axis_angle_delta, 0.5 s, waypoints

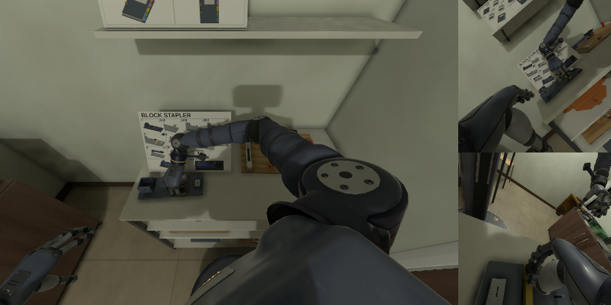R 486 -95 845, -1 0 -100, -49 87 0, 16, tips 14 30 124, 24 62 125, 6 60 125, -10 41 58, -21 40 52. L 424 225 957, 27 -32 -91, -58 69 -42, 96, tips 15 12 123, 21 -106 124, 4 -106 125, -13 -107 122, -28 -104 102. Base. Head -41 49. Camera 109 -50 1467, 49 -42 -76, -65 -76 0

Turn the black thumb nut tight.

right position: -0.1 -0.1 0.0; rotation: -0.01 -0.02 -1.00 25.5; gripper: 0.1; thumb: 0.3 2.1 -0.7; index: -0.2 -1.2 -0.5; middle: 0.0 -0.8 -0.3; ring: -0.1 0.2 -0.2; little: 0.0 0.0 -0.1
left position: 0.0 0.0 0.0
base: 0.0 0.0 0.1
